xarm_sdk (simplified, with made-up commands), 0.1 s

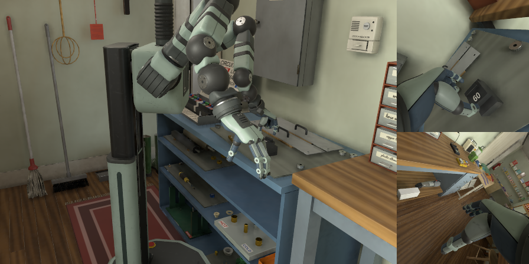R 343 -539 247, 0 0 -100, 77 -64 0, 81, tips 13 -10 103, 18 89 104, 3 90 105, -11 90 102. L 448 91 98, 0 0 -100, -85 -53 0, 39, tips 12 -4 104, 12 -75 105, 6 -37 62, -8 -34 55. Base. Camera 307 -1235 566, -10 94 -33, 99 11 1
right.set_servo_cartesian([343.0, -538.7, 246.7, -179.9, 0.1, 50.4])
right.set_gripper_position(850)
right.move_thumb(12.5, -10.4, 103.3)
right.move_index(17.7, 89.0, 104.3)
right.move_middle(3.3, 89.6, 105.3)
right.move_ring(-10.5, 89.9, 102.2)
left.set_servo_cartesian([448.1, 91.4, 98.0, -179.8, 0.0, -57.9])
left.set_gripper_position(410)
left.move_thumb(12.1, -4.1, 103.9)
left.move_index(12.5, -74.6, 105.1)
left.move_middle(5.6, -36.6, 62.2)
left.move_ring(-8.5, -33.9, 55.2)
base.move(0.0, 0.0, 0.0)

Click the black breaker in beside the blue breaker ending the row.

right.set_servo_cartesian([342.9, -538.2, 246.9, -179.9, 0.2, 50.4])
left.set_servo_cartesian([448.2, 91.9, 96.4, -179.8, 0.0, -57.8])
left.set_gripper_position(407)
left.move_thumb(12.0, -3.6, 103.9)
left.move_index(12.5, -74.4, 105.1)
left.move_middle(5.6, -36.6, 62.3)
left.move_ring(-8.5, -34.0, 55.3)
base.move(-0.1, 0.0, 0.0)
